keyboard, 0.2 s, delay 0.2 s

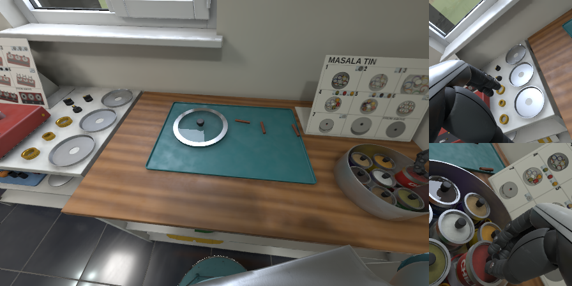R 602 393 218, 2 100 4, -40 -3 91, 6, tips 15 37 125, 23 58 125, 6 57 125. L -465 97 129, 0 100 0, 20 0 -98, 96, tips 15 12 123, 21 -106 124, 4 -106 125. Base. Head -11 50. Camera 495, 0 77 64, 100 0 0

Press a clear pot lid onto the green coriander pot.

R> f11 x6
